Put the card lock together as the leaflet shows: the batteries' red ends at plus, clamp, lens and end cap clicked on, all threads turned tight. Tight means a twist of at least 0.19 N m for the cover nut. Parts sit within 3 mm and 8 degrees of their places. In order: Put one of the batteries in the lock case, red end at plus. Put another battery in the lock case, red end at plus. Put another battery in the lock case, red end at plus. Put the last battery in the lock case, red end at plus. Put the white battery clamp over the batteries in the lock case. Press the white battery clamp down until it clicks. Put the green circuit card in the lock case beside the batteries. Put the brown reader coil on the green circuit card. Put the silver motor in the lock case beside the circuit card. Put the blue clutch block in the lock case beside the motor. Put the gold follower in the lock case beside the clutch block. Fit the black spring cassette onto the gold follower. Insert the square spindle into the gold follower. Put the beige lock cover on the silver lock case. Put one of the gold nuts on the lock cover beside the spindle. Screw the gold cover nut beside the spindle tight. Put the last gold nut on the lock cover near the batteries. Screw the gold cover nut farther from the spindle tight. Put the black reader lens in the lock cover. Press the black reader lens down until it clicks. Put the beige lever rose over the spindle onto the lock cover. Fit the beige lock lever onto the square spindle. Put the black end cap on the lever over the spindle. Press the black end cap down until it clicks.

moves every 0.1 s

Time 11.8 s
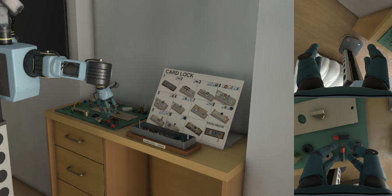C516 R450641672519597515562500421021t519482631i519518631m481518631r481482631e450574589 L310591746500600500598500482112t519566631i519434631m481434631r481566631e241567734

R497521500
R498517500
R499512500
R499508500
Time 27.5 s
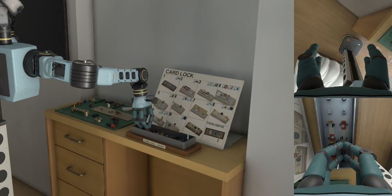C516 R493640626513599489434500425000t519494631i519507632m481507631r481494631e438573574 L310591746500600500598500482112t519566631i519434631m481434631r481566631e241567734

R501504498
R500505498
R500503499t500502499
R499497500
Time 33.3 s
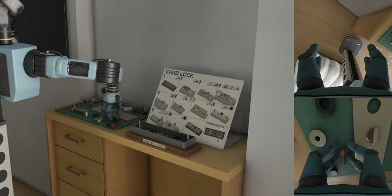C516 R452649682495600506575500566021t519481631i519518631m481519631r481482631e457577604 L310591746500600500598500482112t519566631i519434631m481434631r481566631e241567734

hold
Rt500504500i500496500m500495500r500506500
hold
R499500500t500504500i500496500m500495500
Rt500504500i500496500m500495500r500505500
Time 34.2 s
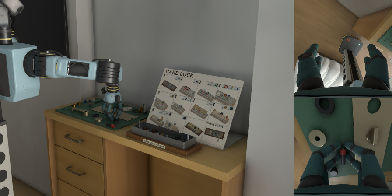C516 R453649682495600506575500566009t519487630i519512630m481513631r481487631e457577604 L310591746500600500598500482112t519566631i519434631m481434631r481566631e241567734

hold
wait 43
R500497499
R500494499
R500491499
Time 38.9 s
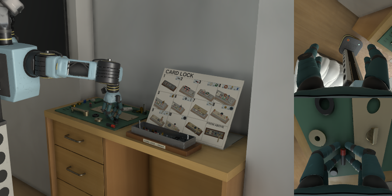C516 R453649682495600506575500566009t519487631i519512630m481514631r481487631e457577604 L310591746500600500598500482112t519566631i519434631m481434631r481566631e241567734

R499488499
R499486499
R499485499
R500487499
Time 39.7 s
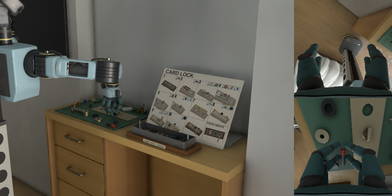C516 R452642682495600506575500566009t519487631i519512630m481514631r481487631e456576603 L310591746500600500598500482112t519566631i519434631m481434631r481566631e241567734

R500499500
hold
hold
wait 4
R504487493501508499500
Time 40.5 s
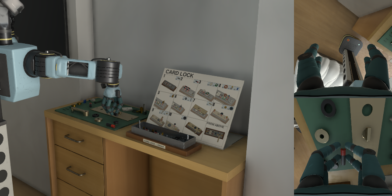C516 R453642682495600506575500566009t519487631i519512630m481514631r481487631e456576603 L310591746500600500598500482112t519566631i519434631m481434631r481566631e241567734

R510476485502518499500
R519469473503533497500
R527472463503544496500
R531477458503552495500
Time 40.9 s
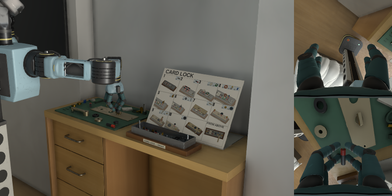C516 R458634675500599510591496541009t519487631i519512630m481514631r481487631e452574593 L310591746500600500598500482112t519566631i519434631m481434631r481566631e241567734

R533483456502555494500
R534487456501557493500
R534491457500557493500
R534493457499557493500
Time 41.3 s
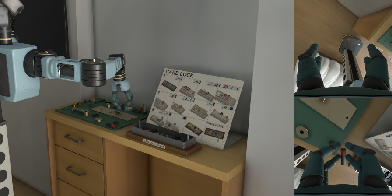C516 R469629661513599509597489479009t519487631i519512630m481514631r481487631e445573582 L310591746500600500598500482112t519566631i519434631m481434631r481566631e241567734

R534495456498557493500
R534496456497557493500e493501492
R534498457496557493500
R535499457495557494500
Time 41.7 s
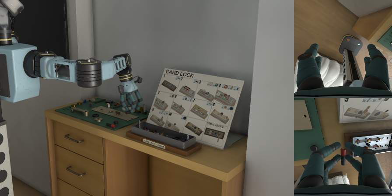C516 R481628647521598495564482425009t519487631i519512630m481514631r481487631e442573578 L310591746500600500598500482112t519566631i519434631m481434631r481566631e241567735

R535500457494557494500
R535502457493557495500
R536505457492557496500
R536507457492557498500
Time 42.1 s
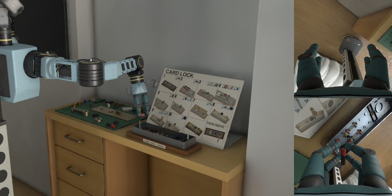C516 R493629633516596476506475403009t519487631i519512630m481514631r481487631e444573581 L310591746500600500598500482112t519566631i519434631m481434631r481566631e241567735

R536510457492556499500
R532513461493550500500
R527515467493542500500
R518516477495530500500
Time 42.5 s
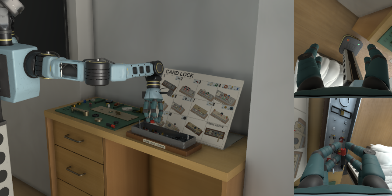C516 R504632620498593464452468419009t519487631i519512630m481514631r481487631e449574587 L310591746500600500598500482112t519566631i519434631m481434631r481566631e241567735

R511515486497519499500
R505512493498509499500
R501509497
R499506499
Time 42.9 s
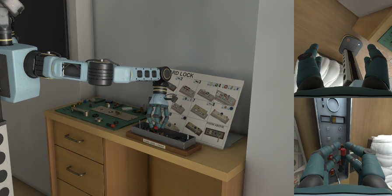C516 R507637616492592462439465429009t519487631i519512630m481514631r481487631e451575591 L310591746500600500598500482112t519566631i519434631m481434631r481566631e241567735

R499504500
hold
hold
R499500500
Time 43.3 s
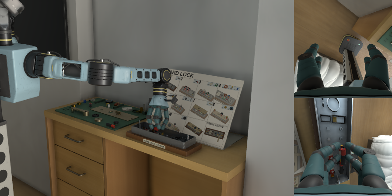C516 R507638616492592462439465429009t519487631i519512630m481514631r481487631e451575591 L310591746500600500598500482112t519566631i519434631m481434631r481566631e241567735

hold
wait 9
R499501499501500501500
R499504498502501502500
R499506498
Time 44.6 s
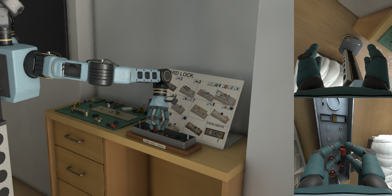C516 R507639616491592463439465429009t519487631i519512630m481514631r481487631e451575591 L310591746500600500598500482112t519566631i519434631m481434631r481566631e241567735

R499508498
R499507499
R499506500
hold
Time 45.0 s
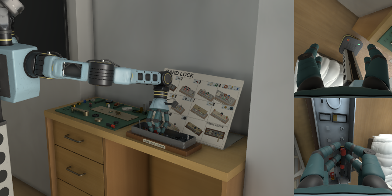C516 R507642616490593463439465429009t519487631i519512630m481514631r481487631e451575591 L310591746500600500598500482112t519566631i519434631m481434631r481566631e241567735

R498502501
R497501501
R497500501
R497500500501500501500
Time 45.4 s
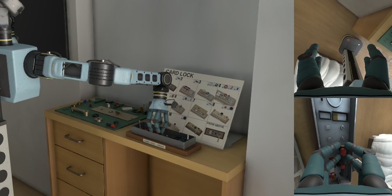C516 R506642616490593463439465429009t519487631i519512630m481514631r481487631e451575591 L310591746500600500598500482112t519566631i519434631m481434631r481566631e241567735

R498500500502501502500
R499501499503501503500
R500502499503502503500i500499500m500496499r500504499
R500503498504502504500t500501500m500498500
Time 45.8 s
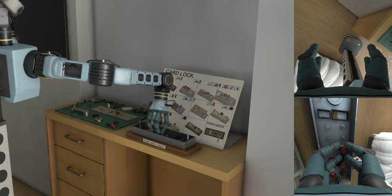C516 R506643616486593466439465429009t519487631i519512630m481511630r481491630e452576592 L310591746500600500598500482112t519566631i519434631m481434631r481566631e241567735

R500503497504502504500t500503500i500499501m500499501r500499501
R500502498t500501500i500499500m500500501r500501500
R500501498t500502500i500499501r500498501
Ri500499500m500499500r500502500
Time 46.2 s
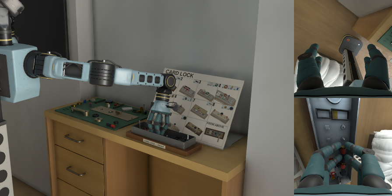C516 R506644616483594469439466428005t519489631i519511631m481510631r481490631e452576593 L310591746500600500598500482112t519566631i519434631m481434631r481566631e241567735

hold
Ri500499499m500498499r500503499
Ri500500501m500500501r500498501
Rt500494501i500506501m500507501r500491501
Rm500509501r500489501
Rm500509500r500491500
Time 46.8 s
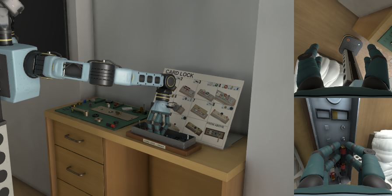C516 R506644616483594469439466428014t519485631i519515631m481515631r481484631e452576593 L310591746500600500598500482112t519566631i519434631m481434631r481566631e241567735

Ri500503500m500504500r500497500
Rm500502500
hold
R499497500
R500494501
R501487503m500502501
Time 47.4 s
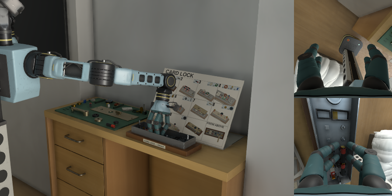C516 R506643616483594470439466428017t519484632i519517631m481517631r481483631e452576593 L310591746500600500598500482112t519566631i519434631m481434631r481566631e241567735

R502479506m500500501r500501500
R503478507
R502483506m500499500
R501491503
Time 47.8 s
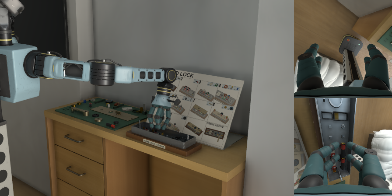C516 R508637618483594470439466428017t519484632i519517631m481517632r481483631e453576594 L310591746500600500598500482112t519566631i519434631m481434631r481566631e241567735

hold
hold
hold
R491493510500502499500t500498500i500502500m500502500r500498500
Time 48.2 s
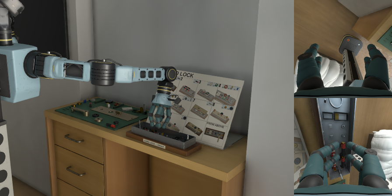C516 R508636618483594469439466429017t519484632i519517631m481517631r481483631e453576594 L310591746500600500598500482112t519566631i519434631m481434631r481566631e241567735

R482487522501504499500
R469484538502507498500
R460485549503509497500
R454488557504511496500
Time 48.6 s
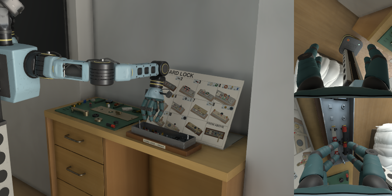C516 R498632631484595473433469433021t519482632i519518631m481519631r481482631e452575593 L310591746500600500598500482112t519566631i519434631m481434631r481566631e241567735

R451491560504512497500
R450493562504512497500
R450495562504512497500
R450496563504512497500
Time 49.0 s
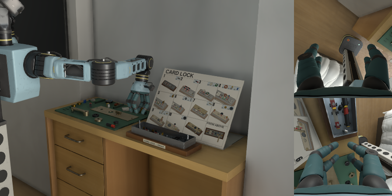C516 R483630651486597478423476441021t519482632i519518631m481519632r481482631e453575595 L310591746500600500598500482112t519566631i519434631m481434631r481566631e241567735

R450497562504512496500
R450498562503512496500
R450499563503511496500e513504535
R450499563503511496500e513502542
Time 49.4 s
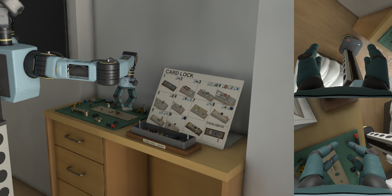C516 R467629671489598483415481450021t519482632i519518631m481519632r481482631e457577604 L310591746500600500598500482112t519566631i519434631m481434631r481566631e241567735

R450500563503512496500e511502547
R450501563503512496500
R450501562503512496500
R450502562503512495500
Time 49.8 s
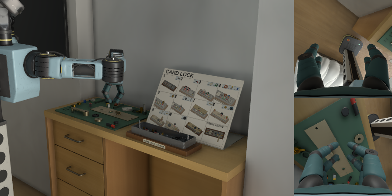C516 R451630692492599486409487462021t519482632i519518631m481519632r481482631e460578620 L310591746500600500598500482112t519566631i519434631m481434631r481566631e241567735

R450503562503512495500
R450504563503511495500
R450506563503511495500
R450508563502511495500
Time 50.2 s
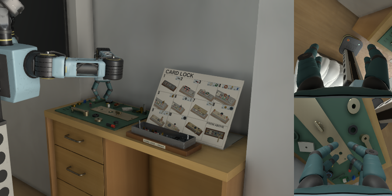C516 R435631712496599489404494473021t519482632i519518631m481519632r481482631e458580641 L310591746500600500598500482112t519566631i519434631m481434631r481566631e241567735

R451510561502512495500
R456511554502510495500
R463513545502509496500
R474513531502506497500
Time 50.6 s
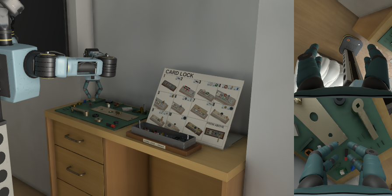C516 R421635729500599490401499484021t519482632i519518631m481519632r481482631e449582661 L310591746500600500598500482112t519566631i519434631m481434631r481566631e241567735

R484513519
R492510509
R497508503
R499505500
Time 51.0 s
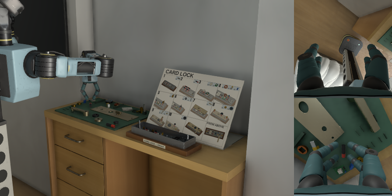C516 R419638733501600491401500486021t519482632i519518631m481519632r481482631e446583666 L310591746500600500598500482112t519566631i519434631m481434631r481566631e241567734

R500503499
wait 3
R500500499
hold
hold
R501500498
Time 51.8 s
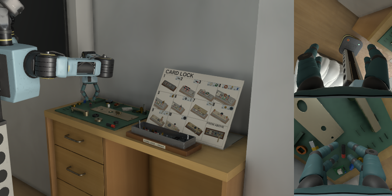C516 R418639733501600491401500486021t519482632i519518631m481519632r481482631e446584666 L310591746500600500598500482112t519566631i519434631m481434631r481566631e241567734

hold
R501500498
hold
hold
R500509499
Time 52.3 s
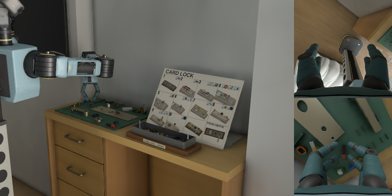C516 R419639733501600491401500486021t519482632i519518631m481519632r481482631e446584666 L310591746500600500598500482112t519566631i519434631m481434631r481566631e241567734

R499517499
R499522499
R499521500
R499517499
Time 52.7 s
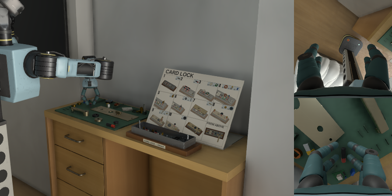C516 R418646733501600491401500486021t519482632i519518631m481519632r481482631e445586666 L310591746500600500598500482112t519566631i519434631m481434631r481566631e241567734

R500514499
R500509499
R500505499
R500502499
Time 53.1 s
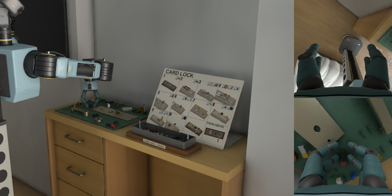C516 R418649733501600491401500486021t519482632i519518631m481519631r481482631e445588667 L310591746500600500598500482112t519566631i519434631m481434631r481566631e241567734

hold
Rt500506500i500494500m500494500r500506500
hold
Rt500506500
Rt500502499i500498499m500497499r500502499
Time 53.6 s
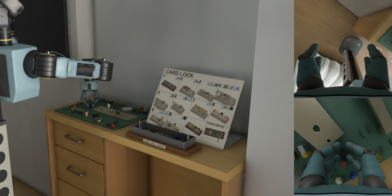C516 R418649733501600491401500486010t519488632i519513631m481516632r481487631e445588667 L310591746500600500598500482112t519566631i519434631m481434631r481566631e241567734

Rt500504499i500496499m500494498r500504499
Rm500493498r500504499
hold
hold
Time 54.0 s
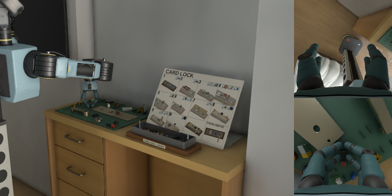C516 R418649733501600491401500486003t519491631i519510630m481515631r481488631e445588666 L310591746500600500598500482112t519566631i519434631m481434631r481566631e241567735

Rt500498501i500500501m500496500r500501501
Rm500495500r500502500
Rm500494500
Rm500494499
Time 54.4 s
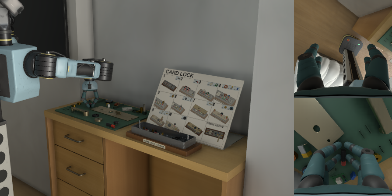C516 R418649733501600491401500486005t519489632i519510631m481514632r481488632e445588666 L310591746500600500598500482112t519566631i519434631m481434631r481566631e241567735

Rm500493498r500503499
R501499499m500493498
R501496499m500492498r500504499
R501492499m500491497
R500488498r500505498
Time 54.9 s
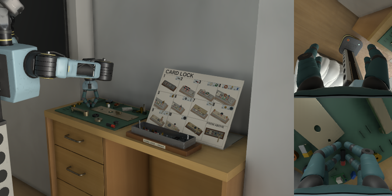C516 R418648733501600491401500486005t519489632i519510631m481512632r481487632e445587666 L310591746500600500598500482112t519566631i519434631m481434631r481566631e241567735

R500485498
R500484498m500492497r500507498
R500487499m500492496r500507497
R500491499r500508497
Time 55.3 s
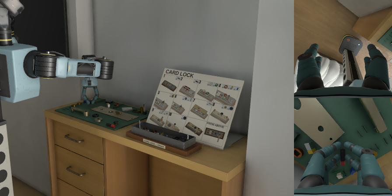C516 R418644733501600491401500486005t519489632i519510631m481512632r481487632e445585666 L310591746500600500598500482112t519566631i519434631m481434631r481566631e241567734

R500495499m500492496
Rr500509497
Rm500491496r500509496
Rr500510496
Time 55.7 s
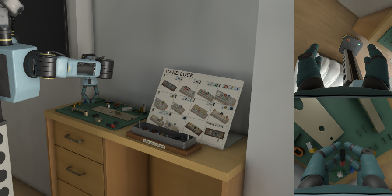C516 R418642733501600491401500486005t519489632i519510631m481512631r481487632e445585666 L310591746500600500598500482112t519566631i519434631m481434631r481566631e241567734

hold
Rr500510496
R503493495501500499500m500490496r500511496
R508481488501498499500
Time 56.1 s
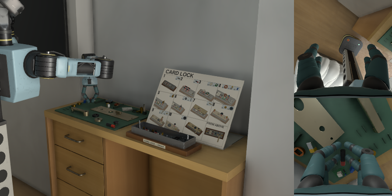C516 R419641733502600492401500486005t519489632i519510631m481512631r481487632e445585666 L310591746500600500598500482112t519566631i519434631m481434631r481566631e241567734

R518471475502496498500r500512496
R530467460502492497500r500512495
R541471446502490496500m500489496
R547476439503488495500r500513495e529484433
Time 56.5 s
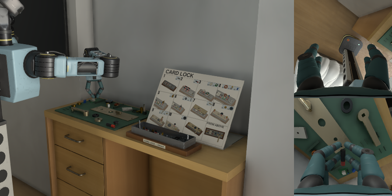C516 R428632721506600495403504478005t519489632i519510631m481512631r481488632e453581655 L310591746500600500598500482112t519566631i519434631m481434631r481566631e241567734

R549481435503488495500
R550485433503487495500r500513495
R550489432503487495500m500488495
R551492432503487495500m500487495r500513494
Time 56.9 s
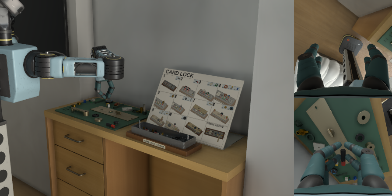C516 R445627700511599502407511464005t519489632i519510631m481512632r481488632e460577629 L310591746500600500598500482112t519566631i519434631m481434631r481566631e241567734

R551494432503487495500
R551496432503487495500r500514494
R550498432504487495500m500486494
R550499432504487495500
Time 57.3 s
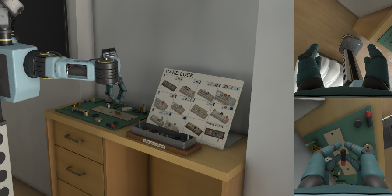C516 R462626679516598509414518452005t519489632i519510631m481512632r481488631e456575601 L310591746500600500598500482112t519566631i519434631m481434631r481566631e241567734

R550500432505487495500r500514494
R550502433505487495500m500485494e457494438
R550504433505487496500e456498447
R550507433505487496500m500485494r500515494
